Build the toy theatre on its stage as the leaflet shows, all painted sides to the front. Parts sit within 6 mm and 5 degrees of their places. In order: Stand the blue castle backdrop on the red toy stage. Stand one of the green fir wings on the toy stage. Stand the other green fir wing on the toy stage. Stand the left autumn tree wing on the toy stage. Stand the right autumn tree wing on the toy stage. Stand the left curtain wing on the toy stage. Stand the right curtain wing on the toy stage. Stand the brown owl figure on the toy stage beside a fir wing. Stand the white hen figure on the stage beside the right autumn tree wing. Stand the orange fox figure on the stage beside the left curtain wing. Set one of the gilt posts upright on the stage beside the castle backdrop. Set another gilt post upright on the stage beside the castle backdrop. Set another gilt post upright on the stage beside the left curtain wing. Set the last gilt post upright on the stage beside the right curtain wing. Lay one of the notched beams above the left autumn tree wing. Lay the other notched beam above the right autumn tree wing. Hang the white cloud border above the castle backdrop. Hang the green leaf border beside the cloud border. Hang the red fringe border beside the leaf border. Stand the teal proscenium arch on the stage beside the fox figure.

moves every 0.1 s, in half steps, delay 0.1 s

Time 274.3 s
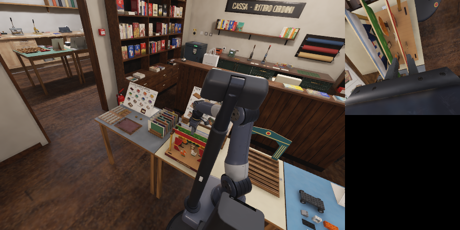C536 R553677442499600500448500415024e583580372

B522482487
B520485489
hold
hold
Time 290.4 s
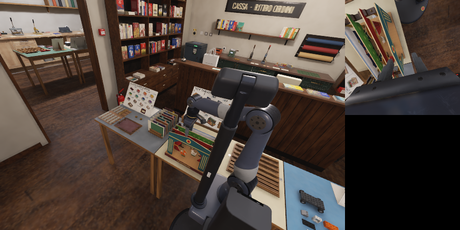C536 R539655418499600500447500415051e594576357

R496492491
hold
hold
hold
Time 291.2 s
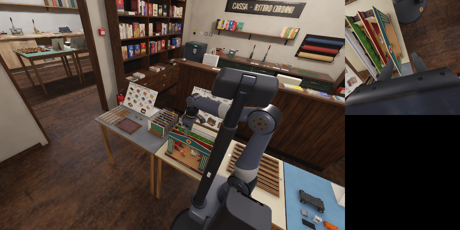C536 R538653416499600500447499415051e595576356

hold
hold
hold
hold
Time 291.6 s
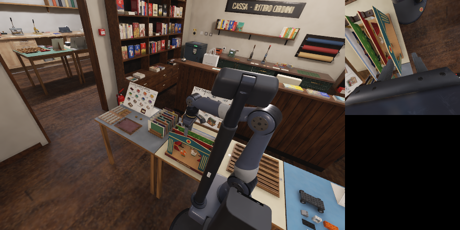C536 R538653416499600500447499415051e595576356

done
